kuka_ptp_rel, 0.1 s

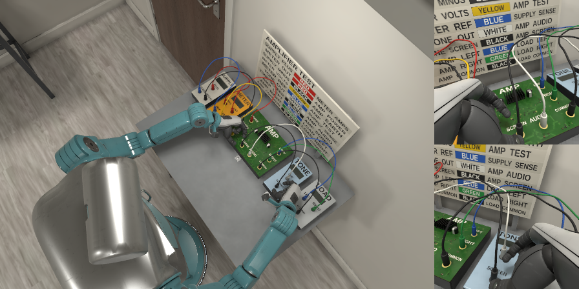R joints 27 15 -16 94 32 -65 31, 560 -128 91, 3 53 -85, 100 -5 0, 20, tips 15 23 124, 15 72 126, 7 44 72. L joints 26 14 -16 95 32 -65 31, 554 119 91, 2 -53 -85, -100 -4 0, 20, tips 15 -23 124, 15 -72 125, 6 -44 74. Torso joints 340. Base. Camera 184 -246 1348, 21 29 -93, 81 -59 0

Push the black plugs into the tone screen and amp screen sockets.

R: PTP_REL {A1 -1.28, A2 2.03, A3 1.15, A4 4.18, A5 1.43, A6 -2.76, A7 0.61}
R: GRIP(20.6)
R: SET_middle({middle_x 0.0, middle_y 0.1, middle_z 1.0})
L: PTP_REL {A1 -1.40, A2 1.93, A3 1.25, A4 4.18, A5 0.91, A6 -2.49, A7 0.77}
L: GRIP(20.8)
